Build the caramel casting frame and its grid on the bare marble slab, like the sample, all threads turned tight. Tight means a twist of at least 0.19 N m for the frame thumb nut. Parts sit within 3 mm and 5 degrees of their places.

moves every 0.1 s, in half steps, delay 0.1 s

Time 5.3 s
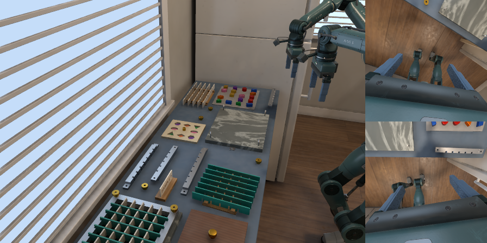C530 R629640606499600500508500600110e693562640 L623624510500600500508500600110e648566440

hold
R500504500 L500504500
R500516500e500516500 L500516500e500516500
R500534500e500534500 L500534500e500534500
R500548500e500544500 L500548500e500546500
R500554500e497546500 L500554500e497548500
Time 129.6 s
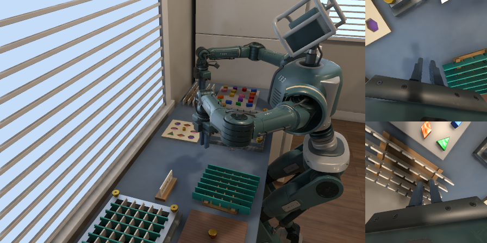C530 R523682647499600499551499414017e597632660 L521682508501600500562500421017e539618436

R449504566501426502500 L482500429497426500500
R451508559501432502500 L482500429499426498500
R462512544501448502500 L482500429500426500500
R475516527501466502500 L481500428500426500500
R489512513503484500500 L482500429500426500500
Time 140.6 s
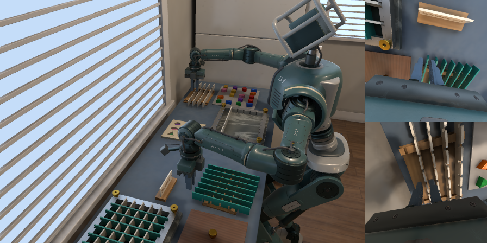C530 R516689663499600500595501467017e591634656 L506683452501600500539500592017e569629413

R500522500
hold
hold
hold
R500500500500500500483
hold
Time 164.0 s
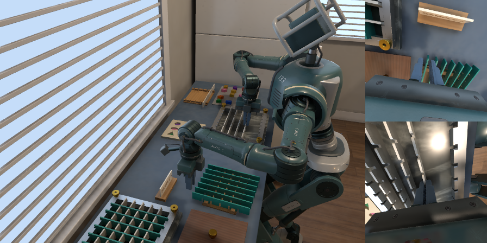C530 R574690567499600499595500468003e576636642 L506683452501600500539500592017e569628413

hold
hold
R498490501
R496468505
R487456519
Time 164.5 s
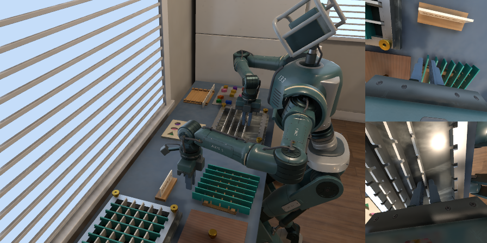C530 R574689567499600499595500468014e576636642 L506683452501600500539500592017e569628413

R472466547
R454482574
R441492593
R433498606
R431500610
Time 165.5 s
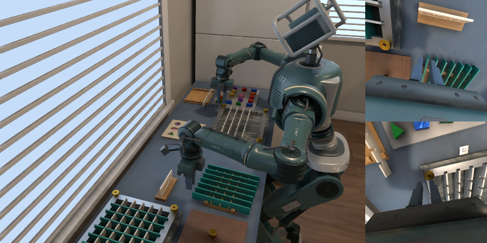C530 R546682612499600498595500468017e602631663 L506683452501600500539500592017e569628413

R431500610e497490500
R428500610
R428498610
R430500608
R431500603
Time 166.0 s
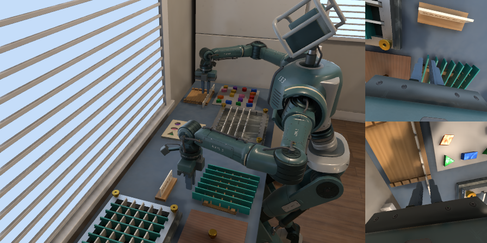C530 R528681642499600498595500467017e600630662 L506683452501600500539500592017e569629413

R439500590
R455498564
R472498537
R486500515
hold
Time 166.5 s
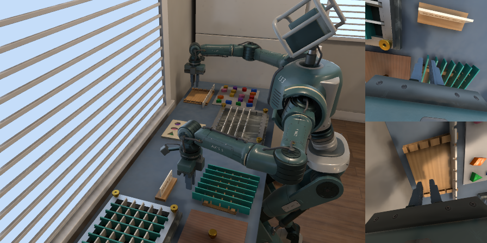C530 R515681663499600498595500468017e590630656 L506683452501600499539500592017e569629413

hold
hold
hold
hold
B493500500
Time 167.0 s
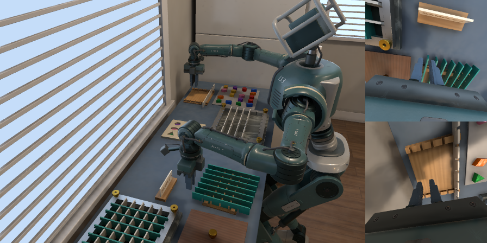C530 R514681664499600499595501468017e589630655 L506683452501600500539500592017e569629413

B478500500
B463499500
L504498499501500502500 B454499500
R502498499 L502498499 B455499500
B465500500
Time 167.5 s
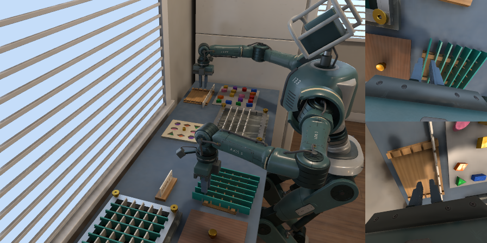C530 R530681659499600499595501468017e602630651 L521683447501600500539500592017e582629409

B482500500
hold
hold
hold
hold
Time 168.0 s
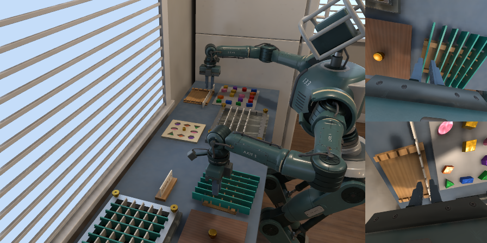C530 R536681656499600499595501468017e611630648 L527683445501600500539500592017e591629406

hold
hold
R500510500
R499522498
R497542500
R500552500
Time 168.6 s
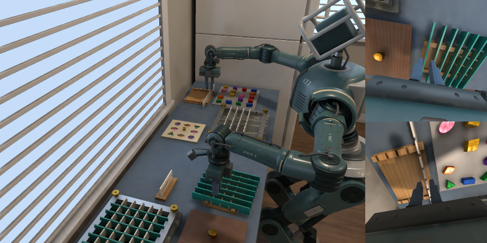C530 R536684656499600499595501468017e611631648 L527682445501600500539500592017e591629406

R500546500
R501530502
R500514500
hold
hold
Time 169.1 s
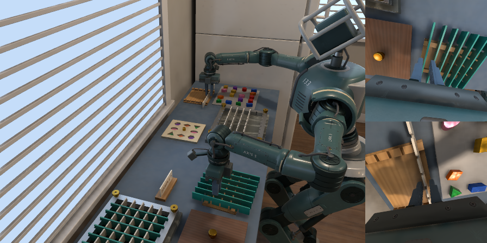C530 R536693656499600499595501468017e611635648 L527682445501600500539500592017e591629406

R500500500500500500483
hold
hold
hold
hold
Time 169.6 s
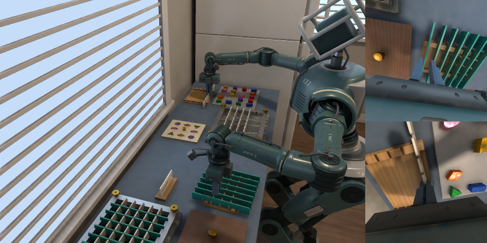C530 R536693656499600499595501468004e611635648 L527682445501600500539500592017e591629406

hold
R500478500
R500454500
R504434492
R509430481
R522452458
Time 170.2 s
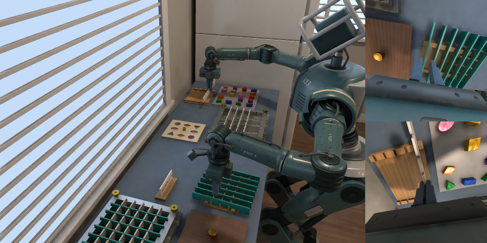C530 R537683655499600499595501468003e612631648 L527682445501600500539500592017e591629406

R535480431
R546496409
R554500396
R558502388
R558502385
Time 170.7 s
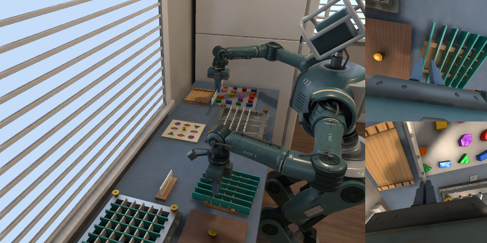C530 R547678633498600500595501468003e619630653 L527682445501600500539500592017e591629406

R557500386
R557500386499498498500
R557500386e481494491
R557500386
R557500386
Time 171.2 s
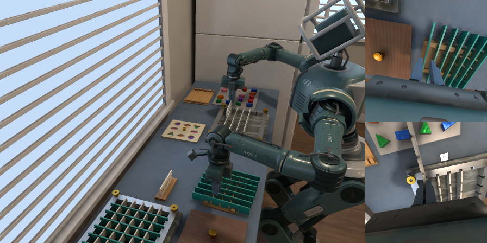C530 R562678603499600500595501469003e619630653 L527683445501600500539500592017e591629406

R557500386
R558500388
R556502392
R546508406
R537516425
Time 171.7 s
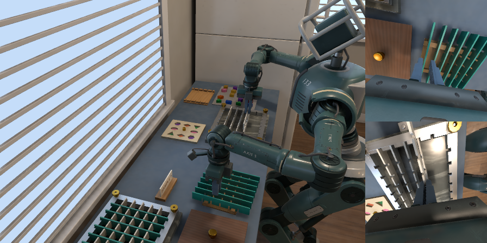C530 R577679573499600499595501469003e607630645 L527682445501600500539500592017e591629406

R524520454500498500500
R513520476500498500500
R504514492
hold
hold
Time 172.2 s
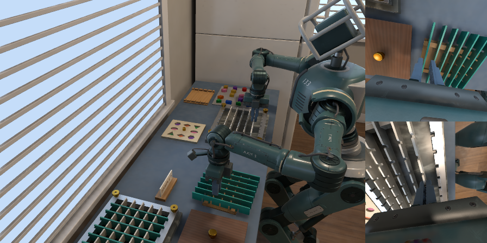C530 R582683564500600499595500469003e599632637 L527682445501600500539500592017e591629406

hold
hold
hold
R497500500
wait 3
R500500500500502500500
R501504502500504500500
R501506502
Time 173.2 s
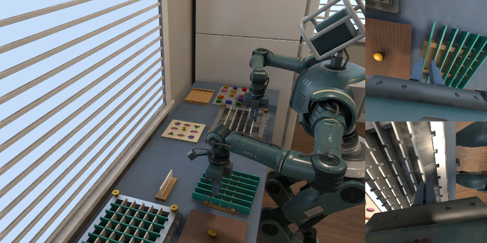C530 R581683564500600499595500469003e599632637 L527682445501600500539500592017e591629406

R500508500
R500510500
R500510500
R500510500
R500510500
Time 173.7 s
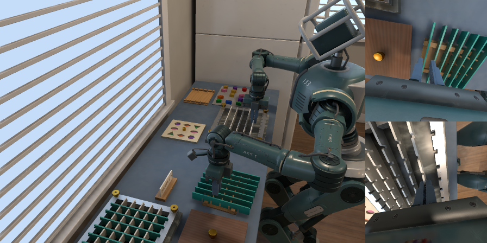C530 R581685565500600499595500468003e600633638 L527682445501600500539500592017e591629406

R500510500
R500510500
R500510500
R500510500
R500508500
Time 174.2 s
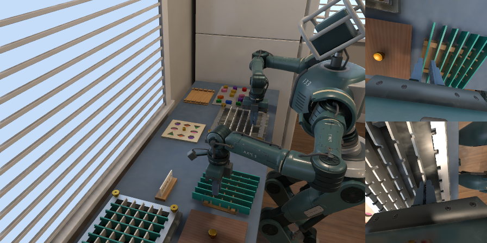C530 R581688565500600499595500468003e600635638 L527682445501600500539500592017e591629406

R500508500
R500508500
hold
hold
R501502502500500500511
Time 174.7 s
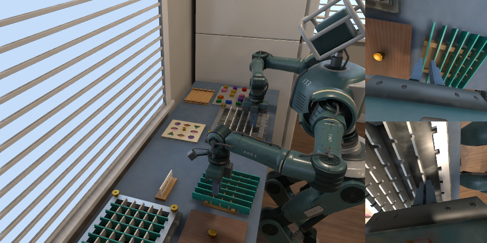C530 R581690565499600499595500468003e600636638 L527682445501600500539500592017e591629406

hold
R500502500
hold
R500496500
R499472506
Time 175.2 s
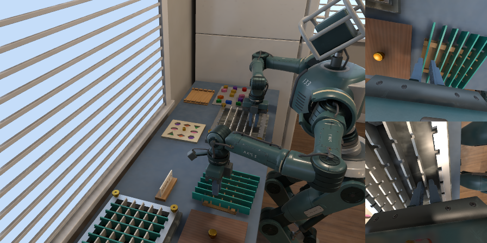C530 R581690565499600499595500468015e600636638 L527682445501600500539500592017e591629406

R500450517
R498450546
R495462579
R494472609
R495476624502502499500e597484571
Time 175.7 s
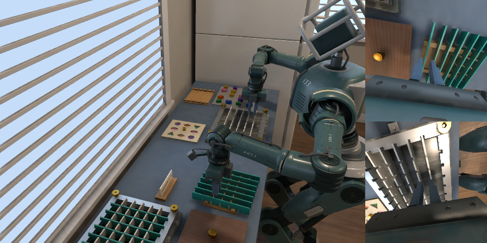C530 R581680577499600499595501468015e607631645 L527683445501600500539500592017e591629406

R495476628e603486562
R494476629e600488547
R494478629
R494476629
R494476629
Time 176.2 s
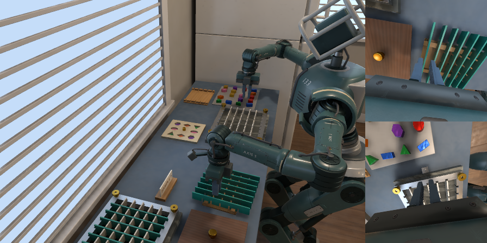C530 R579673612499600499594500467015e634628660 L527683445501600500539500592017e591629406

R494476629
R494478627
R494478617
R495484587
R498490556
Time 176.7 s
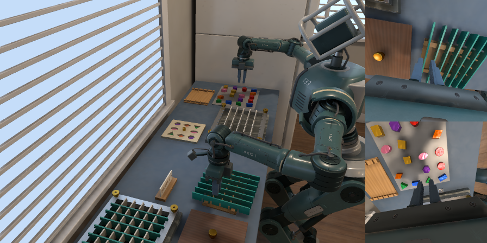C530 R578667645499600499594501467015e650628663 L527682445501600500539500592017e591629406

R497496527
R499498508
R499500498500500500500
hold
L500502500
L500510500
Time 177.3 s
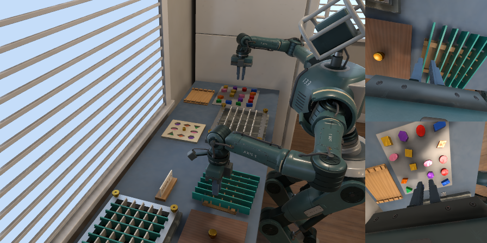C530 R578666650499600499594501467015e651627663 L527682445501600500539500592017e591629406

R500500500 L500522500
L499540498
L497552500
L500546500
L500530500
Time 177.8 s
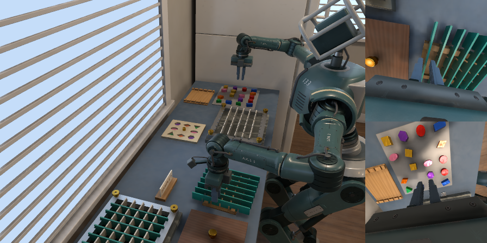C530 R578666650499600499594501467015e651627663 L527692445501600500539500592017e591629406

L500514500
hold
hold
L500500500500500500483
hold
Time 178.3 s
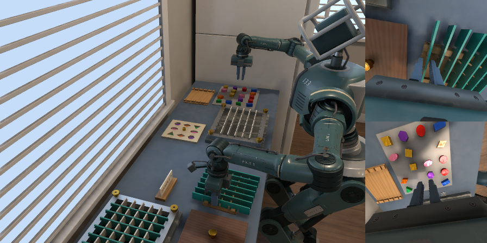C530 R578666650499600499594501467015e651627663 L527694445501600500539500592017e590629406

hold
hold
hold
hold
L500478500
L501454502
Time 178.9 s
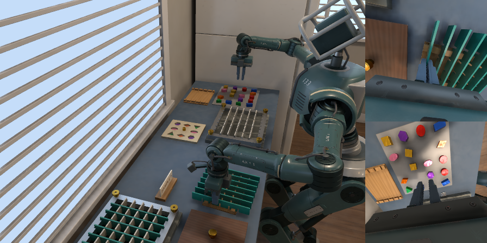C530 R578666650499600499594501467015e651627663 L527695445501600500539500592003e590629406

L502430506
L505424514
L511446539
L519476568500498500500
L524494596
